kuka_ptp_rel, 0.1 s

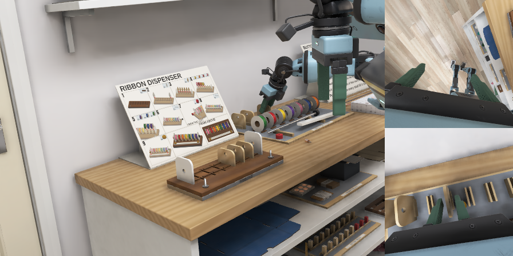R joints 139 99 -104 88 -109 67 36, 431 -743 50, 36 -34 -87, -69 -72 0, 28. L joints 18 132 48 108 137 -98 45, 393 284 319, 0 0 -100, 0 -100 0, 110. Torso joints 304. Base. Camera 581 1113 523, 8 -96 -28, -99 -6 -8

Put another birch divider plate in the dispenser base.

R: PTP_REL {A1 -0.04, A2 -0.02, A3 -0.05, A4 -0.03, A5 -0.01, A6 -0.07, A7 0.05}
R: GRIP(0.4)
